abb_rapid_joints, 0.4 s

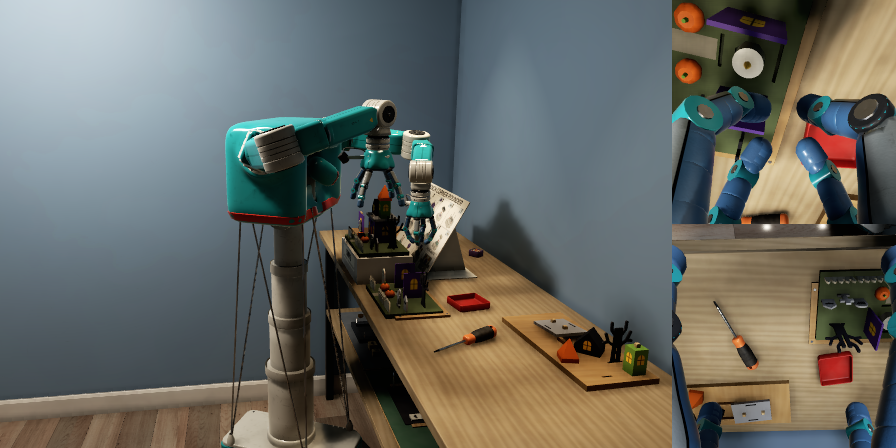R joints 72 76 -48 118 104 -102 -13, 382 -305 364, 0 1 -100, 30 95 1, 126, tips 0 -73 123, 72 0 123, 0 72 123, -72 0 123. L joints 83 24 -81 88 84 -81 -11, 433 22 176, 1 1 -100, 3 100 1, 26, tips 0 19 123, 19 0 123, 0 -20 123, -20 0 123. Torso joints 556. Base. Camera 780 -1768 658, -32 92 -23, 94 33 0
T_ROB_R: MoveAbsJ [72.2,76.3,-48.2,117.9,104.2,-102.3,-12.7], vmax, fine, tool0;
T_ROB_R: g_MoveTo 126.1;
T_ROB_R: Set_thumb [0.0,-72.6,123.2];
T_ROB_R: Set_index [72.4,0.0,123.3];
T_ROB_R: Set_middle [0.0,72.4,123.3];
T_ROB_R: Set_ring [-72.4,0.0,123.3];
T_ROB_L: MoveAbsJ [83.0,23.7,-81.2,87.8,84.4,-81.2,-11.3], vmax, fine, tool0;
T_ROB_L: g_MoveTo 25.9;
T_ROB_L: Set_thumb [0.0,19.5,123.0];
T_ROB_L: Set_index [19.4,0.0,122.8];
T_ROB_L: Set_middle [0.0,-19.9,122.8];
T_ROB_L: Set_ring [-19.9,0.0,122.6];
Set_torso [556.2];
Set_base [0.0,0.0,0.0];

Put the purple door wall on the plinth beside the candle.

T_ROB_R: MoveAbsJ [72.2,76.3,-48.3,118.1,104.1,-102.3,-12.6], vmax, fine, tool0;
T_ROB_R: Set_thumb [0.0,-72.5,123.2];
T_ROB_L: MoveAbsJ [83.6,44.5,-76.0,108.0,90.4,-86.0,3.7], vmax, fine, tool0;
T_ROB_L: g_MoveTo 26.1;
T_ROB_L: Set_middle [0.0,-20.0,122.8];
T_ROB_L: Set_ring [-20.0,0.0,122.5];
